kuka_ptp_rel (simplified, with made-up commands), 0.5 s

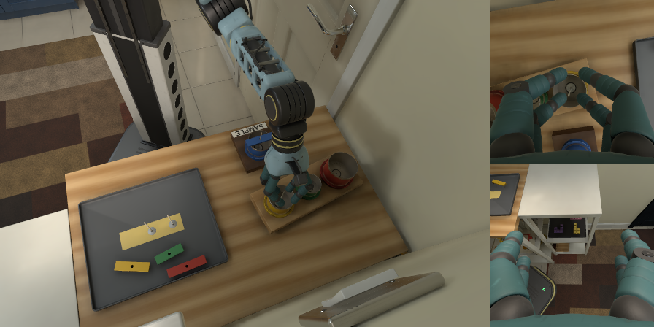R joints -33 29 26 126 -109 63 -131, 391 -288 248, 60 48 -65, 59 -81 -5, 112, tips 19 -66 131, 19 66 131, -19 66 131, -19 -66 131. L joints -23 14 46 107 28 -75 79, 294 574 137, 36 22 -91, 46 -89 -4, 12, tips 19 15 130, 19 -14 129, -19 -15 131, -19 14 130. Torso joints 872. Base. Camera 546 514 734, -45 -7 -89, -27 96 6

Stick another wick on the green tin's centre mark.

R: PTP_REL {A1 0.02, A2 -0.02, A3 -0.08, A4 -0.03, A5 -0.06, A6 -0.04, A7 -0.01}
L: PTP_REL {A1 2.26, A2 -1.59, A3 -12.27, A4 10.09, A5 -5.68, A6 -6.60, A7 6.25}
L: GRIP(19.3)
L: SET_thumb({thumb_x 0.0, thumb_y 2.0, thumb_z 0.9})
L: SET_index({index_x 0.0, index_y -1.3, index_z 0.5})
L: SET_ring({ring_x 0.0, ring_y 1.0, ring_z 0.0})
